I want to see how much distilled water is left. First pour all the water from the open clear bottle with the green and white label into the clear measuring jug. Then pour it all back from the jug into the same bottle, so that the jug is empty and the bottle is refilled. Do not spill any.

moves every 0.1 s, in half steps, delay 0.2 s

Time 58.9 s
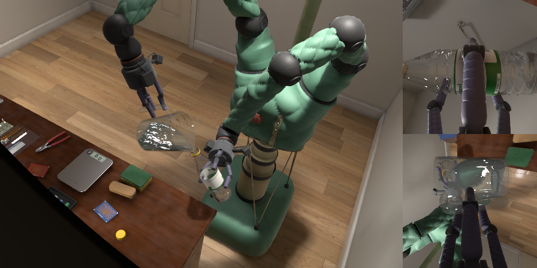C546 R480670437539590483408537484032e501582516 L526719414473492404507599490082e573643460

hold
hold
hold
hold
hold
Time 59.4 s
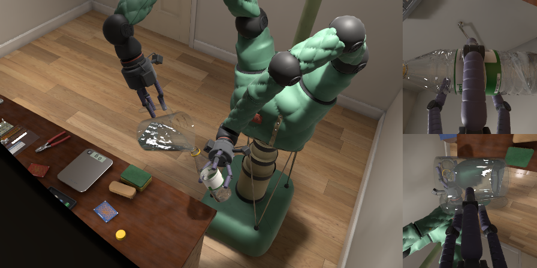C546 R480670437539590483408537484032e501582516 L526719414473492404507599490082e573643460

hold
hold
hold
hold
hold
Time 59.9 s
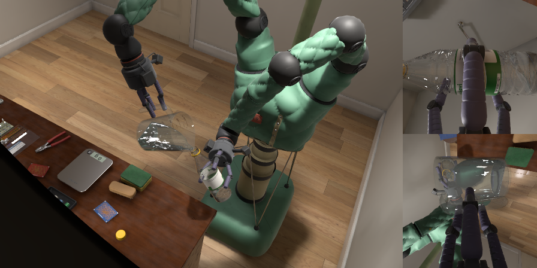C546 R480670437539590483408537484032e501582516 L526719414473492404507599490082e573643460

hold
hold
hold
hold
hold
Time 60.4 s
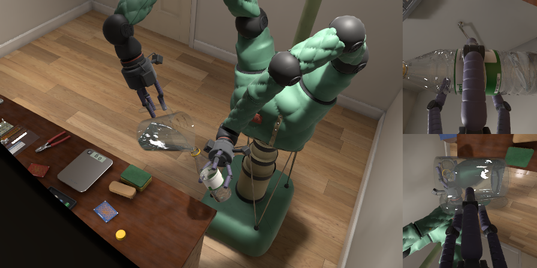C546 R480670437539590483408537484032e501582516 L526719414473492404507599490082e573643460

hold
hold
hold
hold
hold
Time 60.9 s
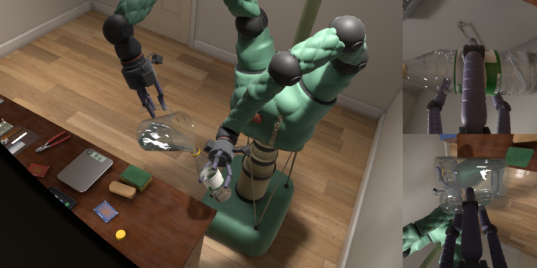C546 R480670437539590483408537484032e501582516 L526719414473492404507599490082e573643460

hold
hold
hold
hold
hold
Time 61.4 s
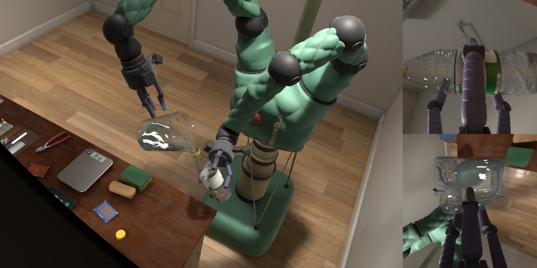C546 R480670437539590483408537484032e501582516 L526719414473492404507599490082e573643460

hold
hold
hold
hold
hold
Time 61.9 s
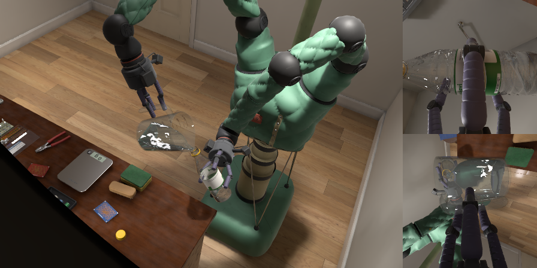C546 R480670437539590483408537484032e501582516 L526719414473492404507599490082e573643460

hold
hold
hold
hold
hold
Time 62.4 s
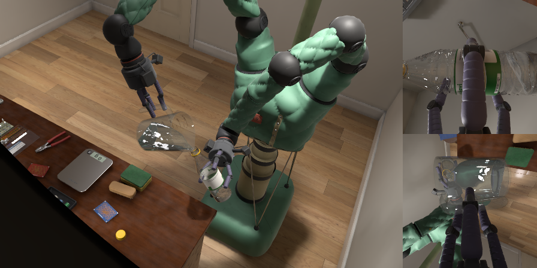C546 R480670437539590483408537484032e501582516 L526719414473492404507599490082e573643460

hold
hold
hold
hold
hold
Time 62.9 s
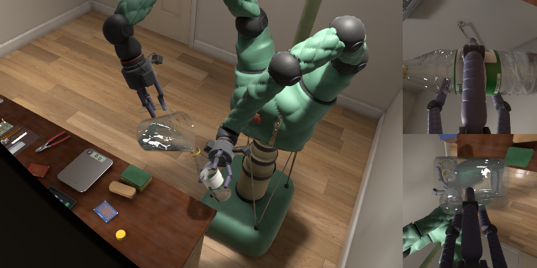C546 R480670437539590483408537484032e501582516 L526719414473492404507599490082e573643460

hold
hold
hold
hold
hold
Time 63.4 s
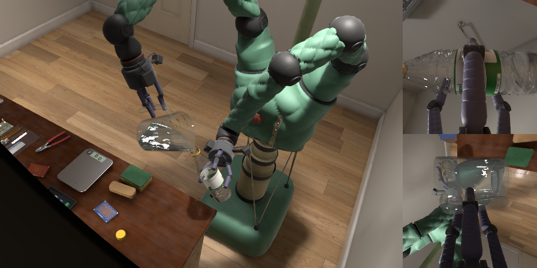C546 R480670437539590483408537484032e501582516 L526719414473492404507599490082e573643460

hold
hold
hold
hold
hold
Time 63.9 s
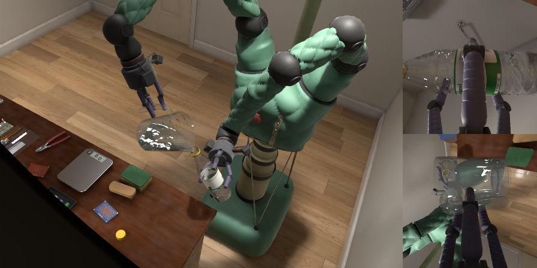C546 R480670437539590483408537484032e501582516 L526719414473492404507599490082e573643460

hold
hold
hold
hold
hold
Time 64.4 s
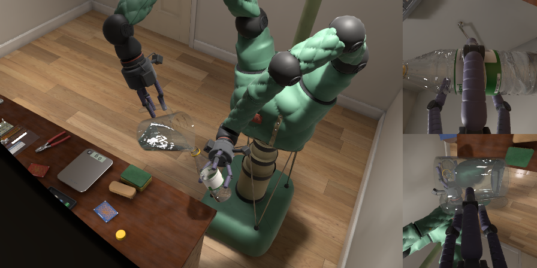C546 R480670437539590483408537484032e501582516 L526719414473492404507599490082e573643460

hold
hold
hold
hold
hold
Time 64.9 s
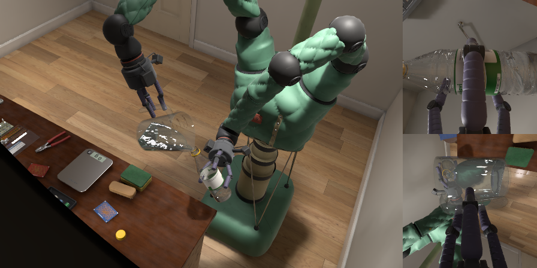C546 R480670437539590483408537484032e501582516 L526719414473492404507599490082e573643460

hold
hold
hold
hold
hold
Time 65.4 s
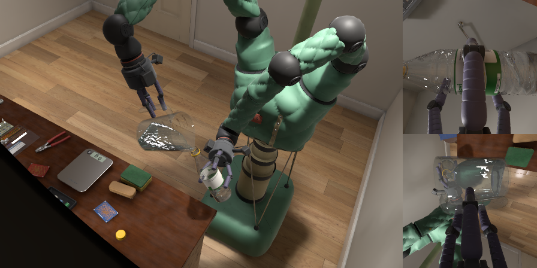C546 R480670437539590483408537484032e501582516 L526719414473492404507599490082e573643460

hold
hold
hold
hold
hold
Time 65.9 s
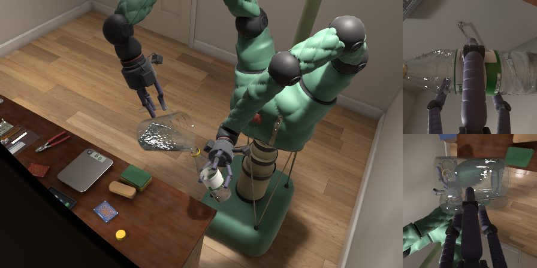C546 R480670437539590483408537484032e501582516 L526719414473492404507599490082e573643460

hold
hold
hold
hold
hold
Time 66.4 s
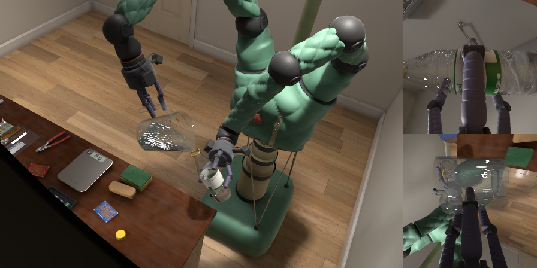C546 R480670437539590483408537484032e501582516 L526719414473492404507599490082e573643460

hold
hold
hold
hold
hold
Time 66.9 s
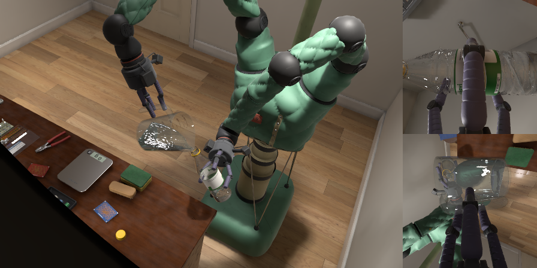C546 R480670437539590483408537484032e501582516 L526719414473492404507599490082e573643460

hold
hold
hold
hold
hold
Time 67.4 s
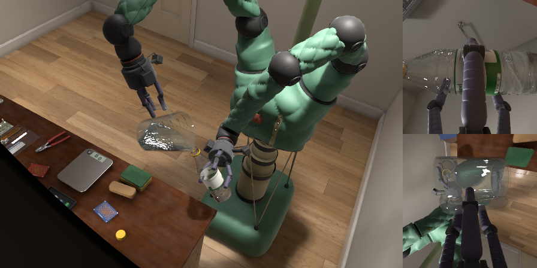C546 R480670437539590483408537484032e501582516 L526719414473492404507599490082e573643460

hold
hold
R503494501500500500500
hold
hold
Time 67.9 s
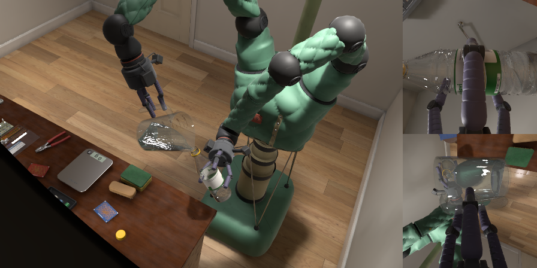C546 R480670437539590483408537484032e501582516 L526719414473492404507599490082e573643460

R503492501501500502500
hold
R503492503
hold
hold
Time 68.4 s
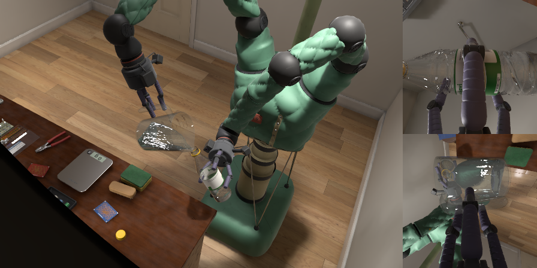C546 R480670437538591483408536484032e502582516 L526719414473492404507599490082e573643460

R504494500501500502500
hold
R504492500
hold
hold
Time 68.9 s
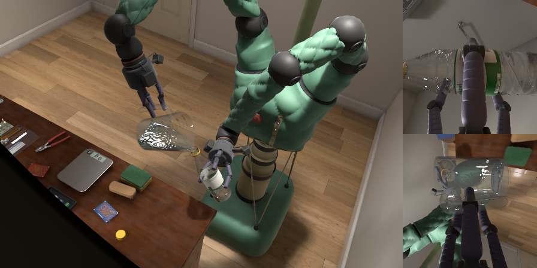C546 R480670437538591484408535485032e502582516 L526719414473492404507599490082e573643460

hold
hold
R504492500
hold
hold
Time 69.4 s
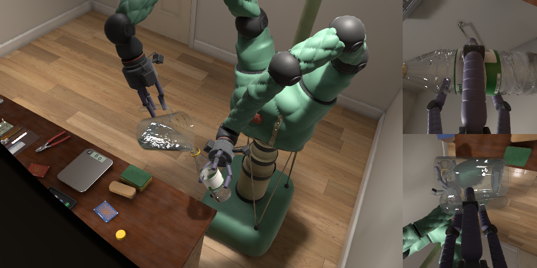C546 R480670437538591484408535485032e502582516 L526719414473492404507599490082e573643460

hold
hold
hold
hold
hold
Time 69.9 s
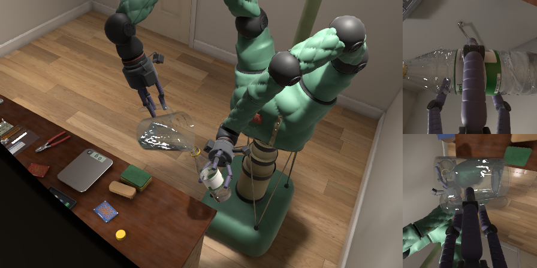C546 R480670437538591484408535485032e502582516 L526719414473492404507599490082e573643460

hold
R504492500501500502500
hold
hold
hold
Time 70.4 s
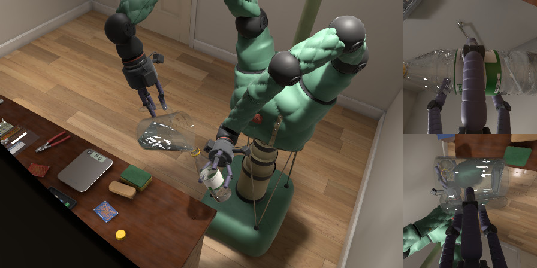C546 R480669437537592484407535485032e502582516 L526719414473492404507599490082e573643460

hold
hold
hold
hold
hold
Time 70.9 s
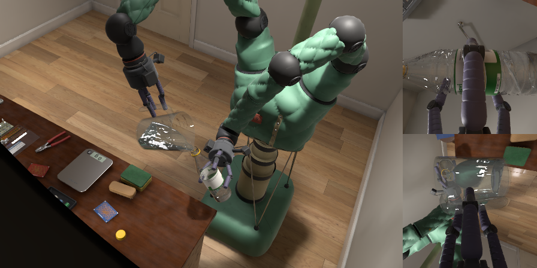C546 R480669437537592484407534485032e502581516 L526719414473492404507599490082e573643460

hold
R505492502
hold
hold
hold
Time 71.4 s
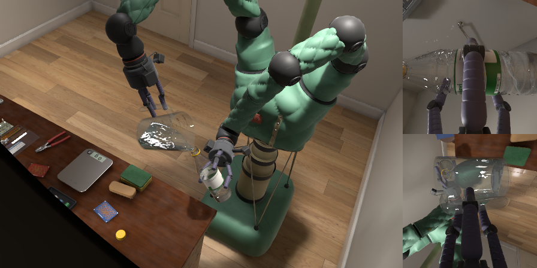C546 R480669437537592484407535485032e502581516 L526719414473492404507599490082e573643460

hold
hold
hold
hold
hold
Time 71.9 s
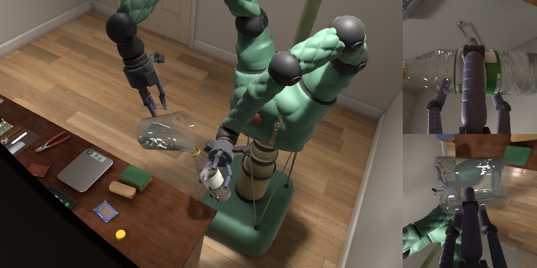C546 R481669437537592484407534485032e503581516 L526719414473492404507599490082e573643460

hold
R504492500499500503500
hold
hold
R503492501500500500500
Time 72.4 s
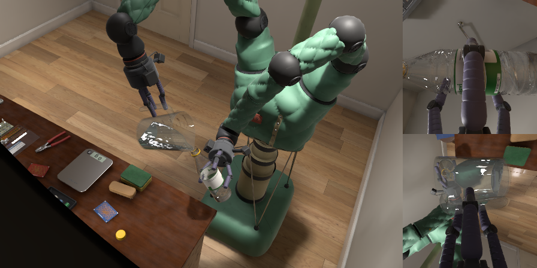C546 R481669437536592484407534485032e503581516 L526719414473492404507599490082e573643460

R503494501
hold
hold
hold
R504492500
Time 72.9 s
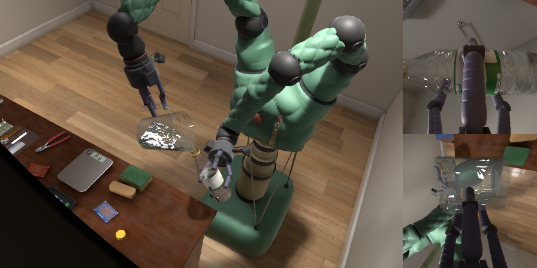C546 R481669437536592485407534485032e503581516 L526719414473492404507599490082e573643460

hold
hold
hold
hold
hold
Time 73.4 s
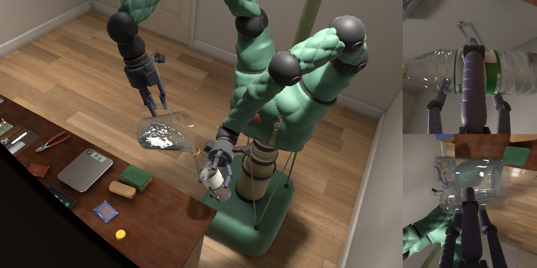C546 R481669437536592485407534485032e503581516 L526719414473492404507599490082e573643460

hold
hold
hold
R504492500501500502500
hold
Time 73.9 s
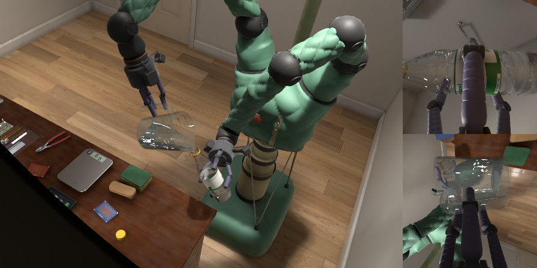C546 R481669437536592485407534485032e503581516 L526719414473492404507599490082e573643460

hold
hold
hold
hold
hold
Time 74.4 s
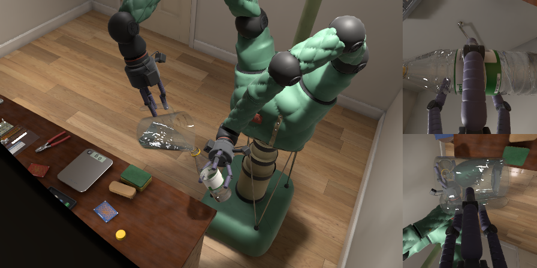C546 R481669437535593485407533485032e503581516 L526719414473492404507599490082e573643460

hold
hold
hold
hold
hold
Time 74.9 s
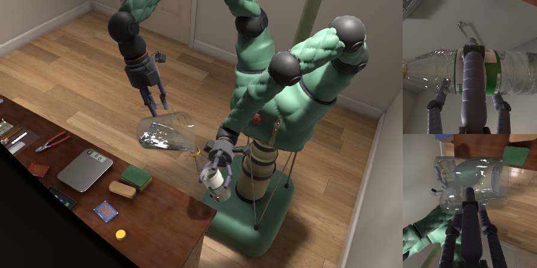C546 R481669437535592485407533485032e503581516 L526719414473492404507599490082e573643460

hold
hold
R505492502
hold
R504492500499500503500
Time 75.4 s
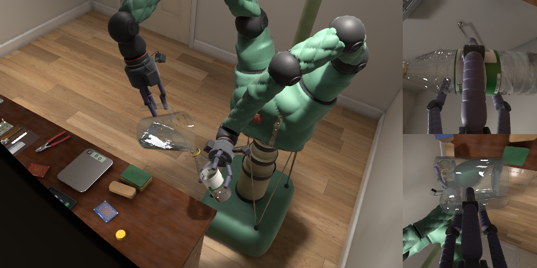C546 R481669437535592485407533485032e503581516 L526719414473492404507599490082e573643460

R504492500
hold
R504492500501500502500
hold
R504492500
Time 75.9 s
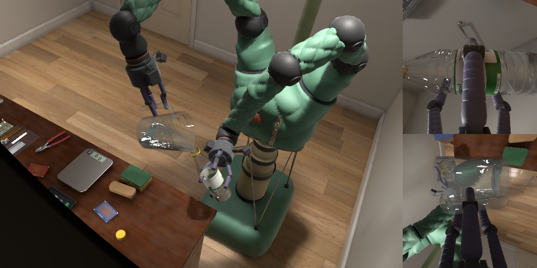C546 R481668437534593485406532485032e504580517 L526719414473492404507599490082e573643460

hold
hold
hold
hold
hold
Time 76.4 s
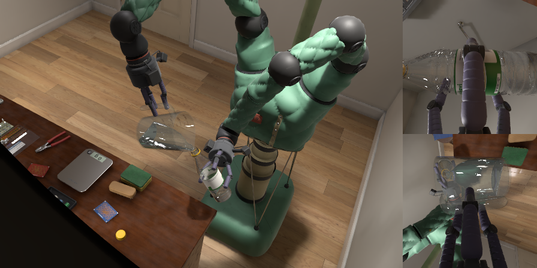C546 R482668437533593485406531485032e504580516 L526719414473492404507599490082e573643460

R504494500501500502500
hold
hold
hold
R503492503
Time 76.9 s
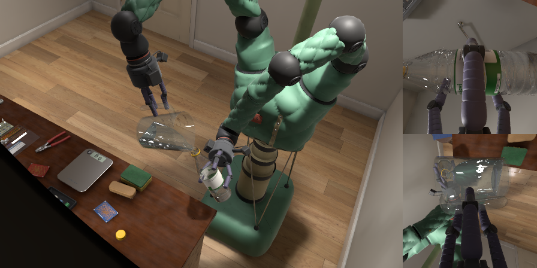C546 R482668437533594486406531485032e504580516 L526719414473492404507599490082e573643460

hold
hold
hold
R504494500
hold
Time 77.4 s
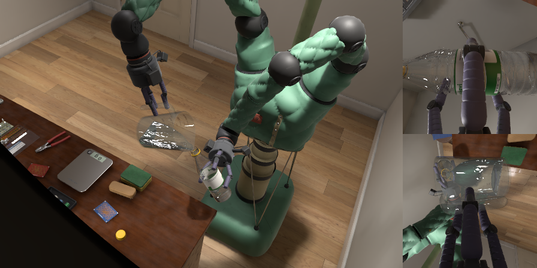C546 R482668437533594486406531485032e504580516 L526719414473492404507599490082e573643460

hold
hold
hold
hold
R504492500501500502500
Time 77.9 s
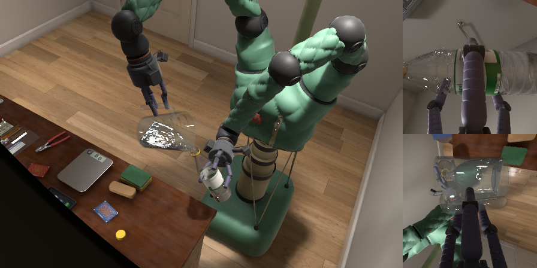C546 R482668437533593486406531485032e504580516 L526719414473492404507599490082e573643460

hold
hold
hold
hold
hold
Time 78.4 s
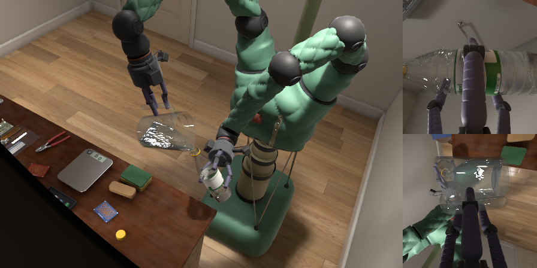C546 R482667437532594486406530485032e505580516 L526719414473492404507599490082e573643460

hold
hold
hold
hold
hold
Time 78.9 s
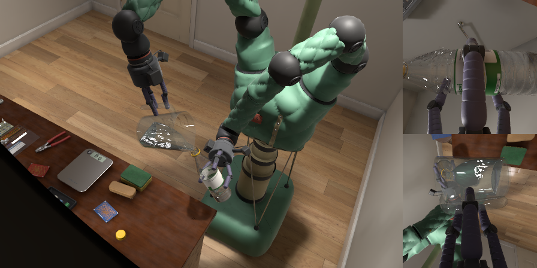C546 R482667437532594486406530485032e505580516 L526719414473492404507599490082e573643460

R504492500
hold
R504492500501500502500
hold
hold
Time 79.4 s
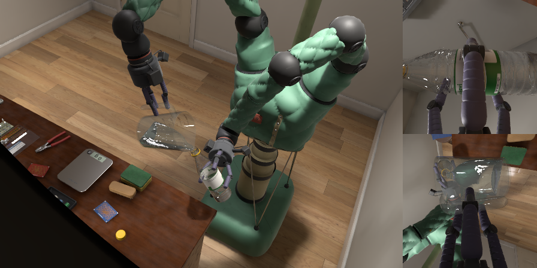C546 R482667437532594487406530486032e505580516 L526719414473492404507599490082e573643460

hold
hold
hold
hold
hold
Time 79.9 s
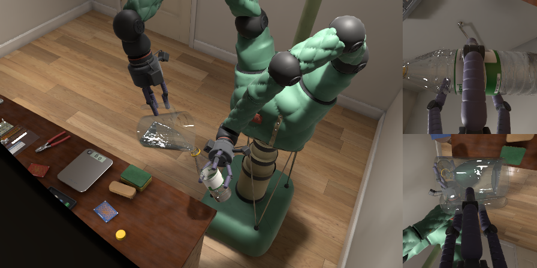C546 R482667436531594487405529486032e505580516 L526719414473492404507599490082e573643460

hold
hold
R505492502499500503500
hold
hold
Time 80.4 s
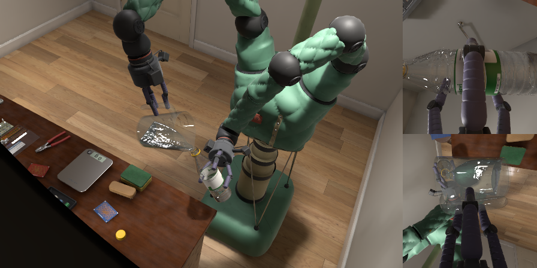C546 R482667436531594487405529486032e505580516 L526719414473492404507599490082e573643460

hold
hold
hold
hold
hold
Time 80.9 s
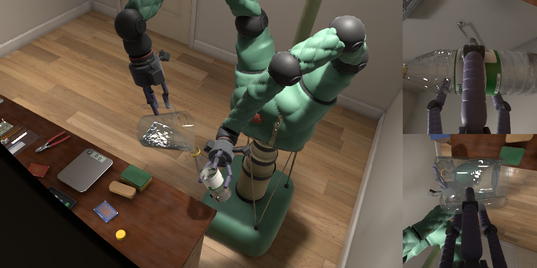C546 R482667437530594487405528486032e505579517 L526719414473492404507599490082e573643460

hold
R504494500
R504494500501500502500
hold
hold
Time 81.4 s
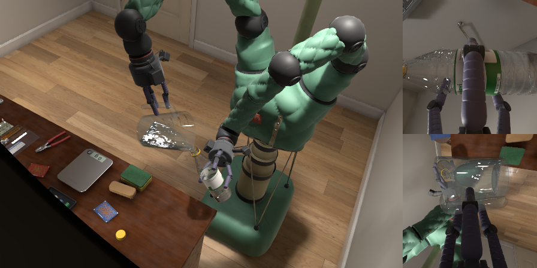C546 R483667437530595487405528486032e505579517 L526719414473492404507599490082e573643460

hold
R503492501
hold
hold
hold
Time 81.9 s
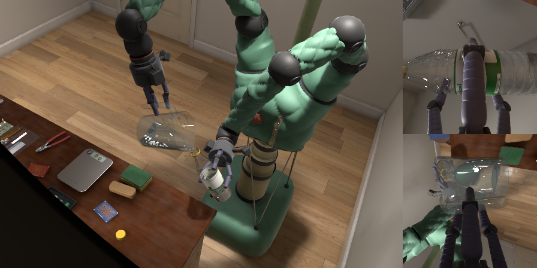C546 R483667436529595487405527486032e506579517 L526719414473492404507599490082e573643460

hold
R504494500
hold
R505494502501500502500
hold
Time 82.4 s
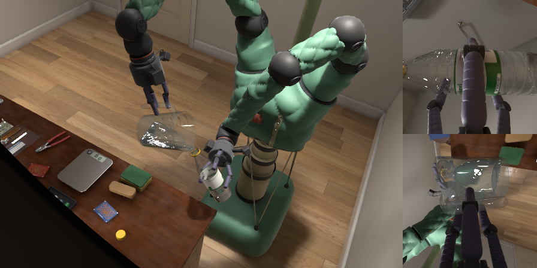C546 R483667436529595487405527486032e506579517 L526719414473492404507599490082e573643460

hold
R503494501
hold
hold
hold
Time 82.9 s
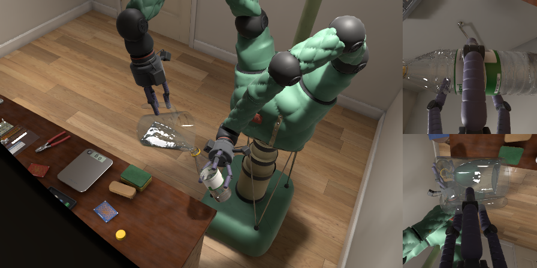C546 R483667436529595488405527486032e506579516 L526719414473492404507599490082e573643460

hold
hold
R504494500
hold
hold
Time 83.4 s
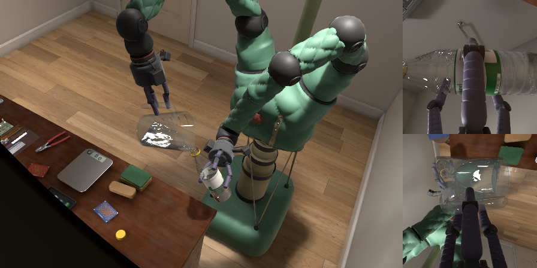C546 R483667436529595488405527486032e506579516 L526719414473492404507599490082e573643460

hold
hold
R504492500
hold
hold
